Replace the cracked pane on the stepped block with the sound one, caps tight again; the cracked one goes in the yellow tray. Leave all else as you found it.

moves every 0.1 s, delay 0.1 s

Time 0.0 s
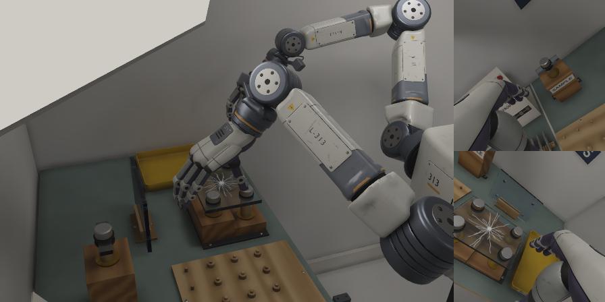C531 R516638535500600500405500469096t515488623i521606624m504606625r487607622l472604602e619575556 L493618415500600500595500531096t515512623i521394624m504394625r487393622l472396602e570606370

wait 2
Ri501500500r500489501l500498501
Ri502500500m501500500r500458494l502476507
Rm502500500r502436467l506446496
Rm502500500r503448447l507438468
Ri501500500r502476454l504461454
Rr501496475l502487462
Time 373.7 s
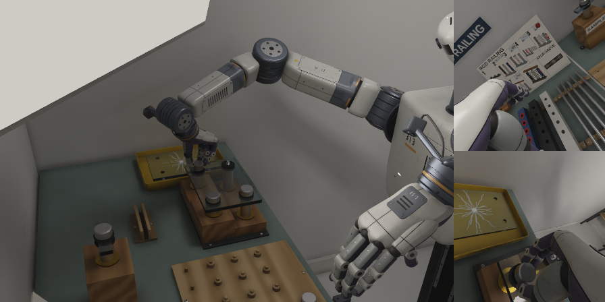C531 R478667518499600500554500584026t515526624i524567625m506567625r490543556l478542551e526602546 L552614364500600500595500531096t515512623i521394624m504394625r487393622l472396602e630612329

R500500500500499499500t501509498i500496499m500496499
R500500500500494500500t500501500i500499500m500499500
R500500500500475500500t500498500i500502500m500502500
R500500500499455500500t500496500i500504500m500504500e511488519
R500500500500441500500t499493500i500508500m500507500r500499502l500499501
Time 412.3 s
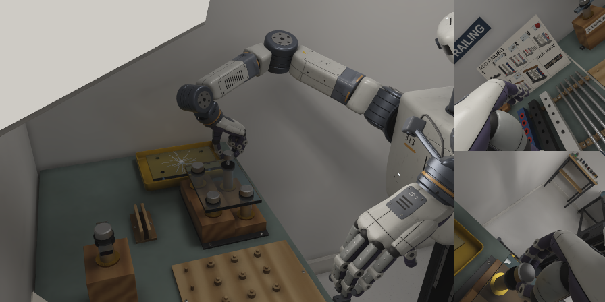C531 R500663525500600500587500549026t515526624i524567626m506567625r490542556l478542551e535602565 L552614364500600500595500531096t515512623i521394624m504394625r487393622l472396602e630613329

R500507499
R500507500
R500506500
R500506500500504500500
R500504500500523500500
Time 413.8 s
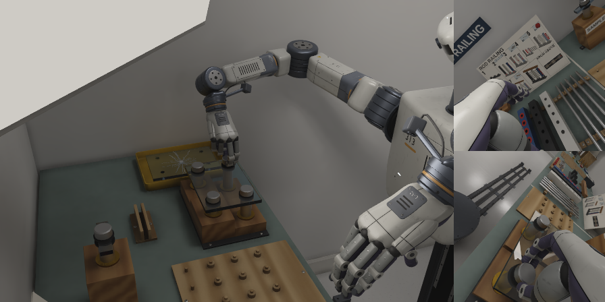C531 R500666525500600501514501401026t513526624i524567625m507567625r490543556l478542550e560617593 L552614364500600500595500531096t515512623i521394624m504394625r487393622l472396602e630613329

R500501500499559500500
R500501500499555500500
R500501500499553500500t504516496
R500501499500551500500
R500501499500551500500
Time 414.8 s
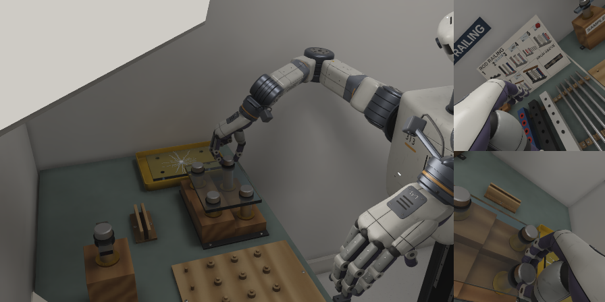C531 R500666525500600499401500516026t513526624i524567625m507567625r490543556l478542550e566620596 L552614364500600500595500531096t515512623i521394624m504394625r487393622l472396602e630612329

R500501500501563499500
R500501500501564499500e448463456
R499501500501564499500
R500501500501564499500e458477454
R500501500501564498500e465482456
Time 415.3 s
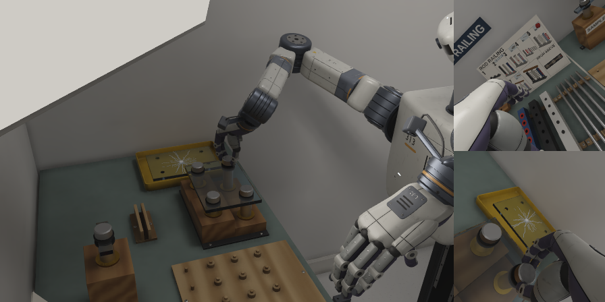C531 R500667525499600499455501589026t515526624i524567625m506567625r490543556l478542550e544606578 L552614364500600500595500531096t515512623i521394624m504394625r487393622l472396602e630612329

R500501500501564498500e473483461
R500501500501551498500e483484471
R500500500501529499500
hold
hold
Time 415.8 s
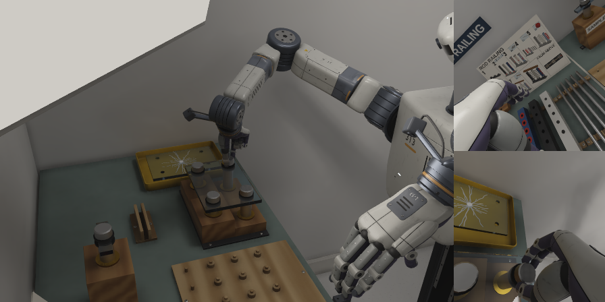C531 R500667525499600500520500598026t515525624i524567625m506567625r490543556l478542550e537600567 L552614364500600500595500531096t515512623i521394624m504394625r487393622l472396602e630613329

hold
R499500500500499499500t502512497i499493499m500496499
R499500500500494499500t501504499i500498499m500499499
R499500500500475500500t500499500i500501500m500501500
R500500500500455500500t500497500i500503500m500503500
R500500500500441500500t500495500i500505500m500505500e524502531
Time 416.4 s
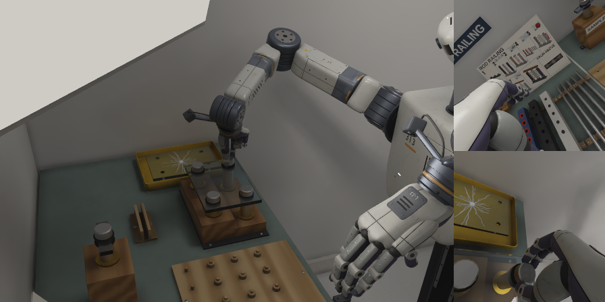C531 R500667525500600500501500600029t516524624i524568625m506568625r490543556l478542550e539601570 L552614364500600500595500531096t515512623i521394624m504394625r487393622l472396602e630613329

R500500500500438500500t499493500i500507500m500508500r500498504l500498504
R501500500499437500500m500506500r500499503l500499503
R501500500499437500500t500497500r500498507l501498506
R501500500500437500500r500499504l501499502
R500500501500438501500t500501500l501498503
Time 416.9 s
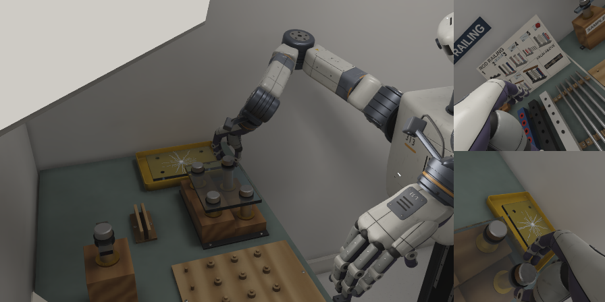C531 R500667525501600500410501544043t515517624i524575625m506576625r490541562l478539556e557611590 L552614364500600500595500531096t515512623i521394624m504394625r487393622l472396602e630613329

R500500501500440501500r500500502l501499503
R500500501499443501500r500500502
R500500500499446500500r500500502
R499500500499448500500r500500502
R499500500499449500500r500500502l500501501
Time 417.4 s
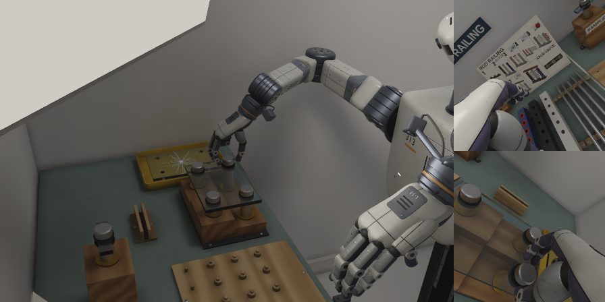C531 R500667525500600501408501460042t515518624i524575625m506576625r490540564l479538558e574625600 L552614364500600500595500531096t515512623i521394624m504394625r487393622l472396602e630613329

R499500501499450500500
R499500501499450500500
R500500500500448500500
R500500500500445500500
R500500500500443500500
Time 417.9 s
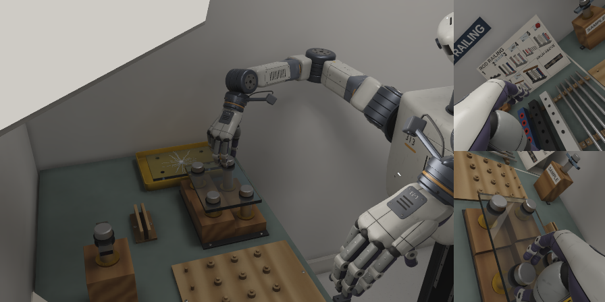C531 R500667525500600501468501405042t515518624i524575625m506576625r490540566l479539559e568621597 L552614364500600500595500531096t515512623i521394624m504394625r487393622l472396602e630613329

R499500500499439500500e458476474
R500500499499437500500
R499499499500437500500
R500500499500437500500e456487461
R500500500501437500500
